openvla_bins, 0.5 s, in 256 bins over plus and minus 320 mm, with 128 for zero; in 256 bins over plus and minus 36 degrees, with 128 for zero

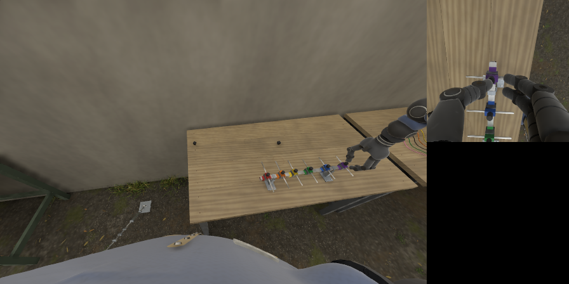R 760 114 776, 0 64 77, 14 76 -63, 20, tips 0 -22 177, 15 21 178, -15 20 178. Base. Camera 829, -1 -64 -77

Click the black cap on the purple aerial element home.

128 131 128 128 128 128 34 128 128 128 128 128 128 128 128 128 128 128 128
